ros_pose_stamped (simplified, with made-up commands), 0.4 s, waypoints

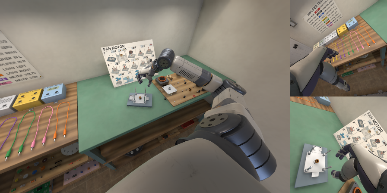R 517 -338 130, 6 -2 -100, 93 37 5, 44, tips 15 17 124, 24 76 125, 7 76 125, -10 40 66, -21 39 59. L 380 401 304, 0 0 -100, -100 0 0, 96, tips 15 12 123, 21 -106 124, 4 -106 125, -13 -107 122, -28 -104 102. Base. Camera 115 -47 531, 55 -40 -73, -59 -81 0
right_pose: {position: {x: 0.5168, y: -0.3378, z: 0.1295}, orientation: {x: 0.560, y: 0.828, z: 0.007, w: 0.031}}
right_gripper: {position: 0.0437}
right_thumb: {thumb_x: 0.0151, thumb_y: 0.0172, thumb_z: 0.1242}
right_index: {index_x: 0.0241, index_y: 0.0757, index_z: 0.1249}
right_middle: {middle_x: 0.0067, middle_y: 0.0761, middle_z: 0.1251}
right_ring: {ring_x: -0.0099, ring_y: 0.0401, ring_z: 0.0658}
right_little: {little_x: -0.0215, little_y: 0.0391, little_z: 0.0594}
left_pose: {position: {x: 0.3803, y: 0.4007, z: 0.3038}, orientation: {x: 0.707, y: -0.707, z: 0.000, w: 0.000}}
left_gripper: {position: 0.0960}
left_thumb: {thumb_x: 0.0151, thumb_y: 0.0120, thumb_z: 0.1231}
left_index: {index_x: 0.0211, index_y: -0.1057, index_z: 0.1242}
left_middle: {middle_x: 0.0040, middle_y: -0.1062, middle_z: 0.1253}
left_ring: {ring_x: -0.0125, ring_y: -0.1069, ring_z: 0.1215}
left_little: {little_x: -0.0281, little_y: -0.1044, little_z: 0.1022}
base: {forward: 0.0000, left: 0.0000, turn_left: 0.000}

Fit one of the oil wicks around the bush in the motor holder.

right_pose: {position: {x: 0.5409, y: -0.4525, z: 0.1243}, orientation: {x: 0.751, y: 0.660, z: -0.003, w: 0.023}}
right_thumb: {thumb_x: 0.0152, thumb_y: 0.0170, thumb_z: 0.1243}
right_index: {index_x: 0.0241, index_y: 0.0758, index_z: 0.1249}
right_middle: {middle_x: 0.0067, middle_y: 0.0762, middle_z: 0.1250}
right_ring: {ring_x: -0.0098, ring_y: 0.0402, ring_z: 0.0656}
right_little: {little_x: -0.0210, little_y: 0.0395, little_z: 0.0581}
left_pose: {position: {x: 0.3800, y: 0.4002, z: 0.3037}, orientation: {x: 0.707, y: -0.707, z: 0.000, w: 0.000}}
base: {forward: 0.0000, left: -0.0001, turn_left: 0.000}
